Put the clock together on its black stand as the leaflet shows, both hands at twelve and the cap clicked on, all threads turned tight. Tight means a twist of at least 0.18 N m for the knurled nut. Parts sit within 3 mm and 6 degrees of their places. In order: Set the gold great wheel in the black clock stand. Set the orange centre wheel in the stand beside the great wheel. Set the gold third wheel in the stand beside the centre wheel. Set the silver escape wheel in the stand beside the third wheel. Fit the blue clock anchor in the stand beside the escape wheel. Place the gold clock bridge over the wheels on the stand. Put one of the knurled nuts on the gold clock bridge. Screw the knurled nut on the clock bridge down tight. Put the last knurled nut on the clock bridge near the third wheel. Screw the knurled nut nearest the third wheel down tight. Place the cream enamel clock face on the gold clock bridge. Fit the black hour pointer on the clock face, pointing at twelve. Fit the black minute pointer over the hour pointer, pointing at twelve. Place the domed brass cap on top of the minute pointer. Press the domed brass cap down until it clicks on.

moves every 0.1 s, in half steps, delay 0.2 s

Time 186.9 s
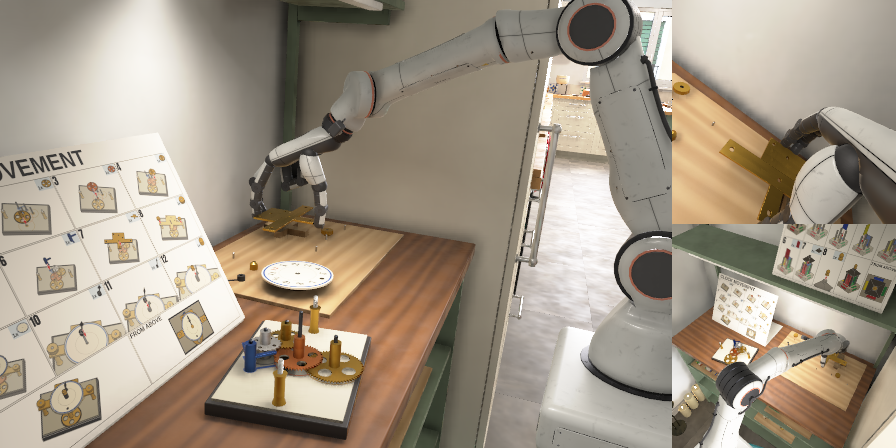C517 R481579527498600501406498533114t521499677i534634678m509635678r486560580l469559572e600483467

R519480379498494499500
R518478377498494499500
R518478377498494499500
R517480379
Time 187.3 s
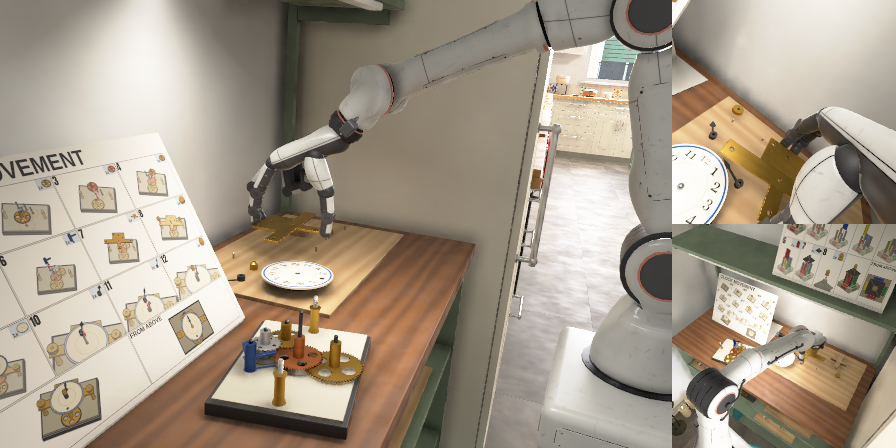C517 R485575500498600502404498529114t521499677i534634678m509635678r486560580l469559572e612477455

R517480379496494499500
R516478376496494499500
R517478381496494499500
R516478376
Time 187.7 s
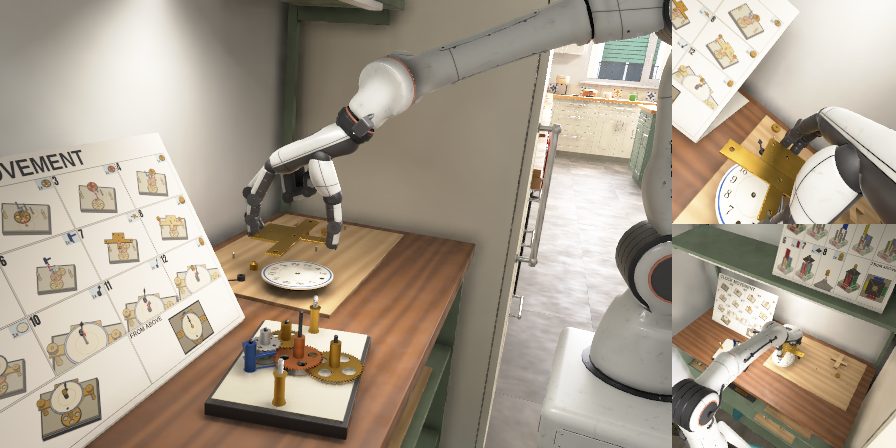C517 R487571472498600502403497526114t521499677i534634678m509635678r486560580l469559572e623475448

R517480379498494499500
R516478376498494499500
R516478376498494499500t502516501i500491501r500501499
R515478378
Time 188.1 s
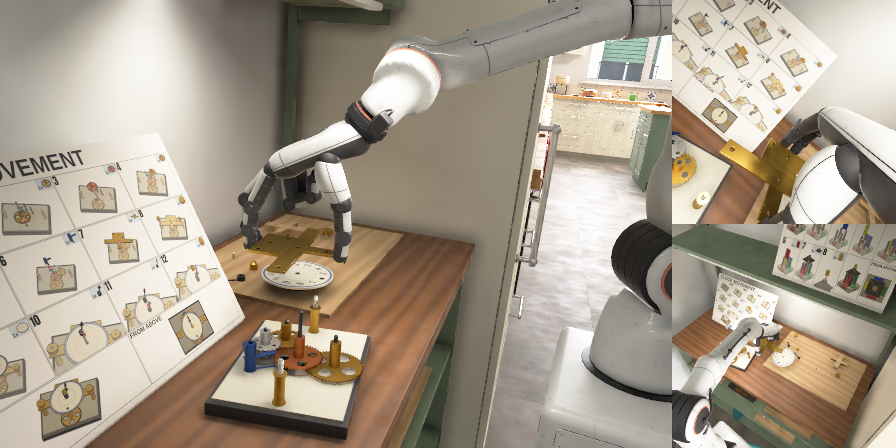C517 R490567446498600502403497523114t521499677i534634678m509635678r486560580l469559572e630475446

R516478376496494499500
R517484381496494499500
R514510399
R509534425498496499500
